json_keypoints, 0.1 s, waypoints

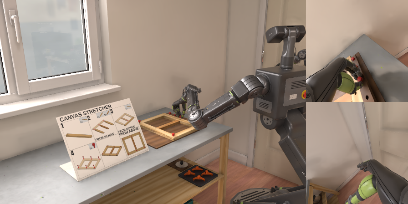R 419 -353 288, 35 71 -61, 80 -57 -21, 96, tips 15 -12 123, 21 106 124, 4 106 125, -13 107 122, -28 104 102. L 541 334 42, 0 0 -100, -96 -29 0, 10, tips 15 -30 125, 24 -57 126, 6 -54 126, -10 -40 66, -22 -39 60. Base. Camera -1043 1278 712, 86 -41 -30, -43 -90 -2
{"right": {"points": [377.2, -438.8, 361.6, 372.9, -320.5, 300.2, 465.3, -386.4, 276.3], "thumb": [14.9, -12.0, 123.1], "index": [21.1, 105.6, 124.2], "middle": [3.9, 106.3, 125.3], "ring": [-12.6, 106.7, 121.6], "little": [-28.2, 104.4, 102.2]}, "left": {"points": [541.0, 334.4, 161.8, 526.3, 330.0, 41.9, 555.4, 338.9, 41.8], "thumb": [14.9, -30.2, 125.0], "index": [24.2, -57.3, 125.5], "middle": [5.9, -54.1, 126.0], "ring": [-9.8, -40.2, 65.5], "little": [-21.5, -38.8, 59.5]}, "base": [0.0, 0.0, 0.000]}

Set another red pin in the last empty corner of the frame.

{"right": {"points": [376.8, -438.5, 361.9, 372.5, -320.3, 300.5, 464.9, -386.2, 276.6]}, "left": {"points": [541.3, 334.1, 169.8, 531.3, 331.6, 49.9, 550.5, 337.3, 49.8], "thumb": [15.9, -43.2, 122.1], "index": [23.2, -51.3, 124.5], "middle": [5.9, -52.1, 124.0], "ring": [-9.8, -40.2, 62.5], "little": [-20.5, -39.8, 57.5]}, "base": [0.3, -0.3, -0.001]}
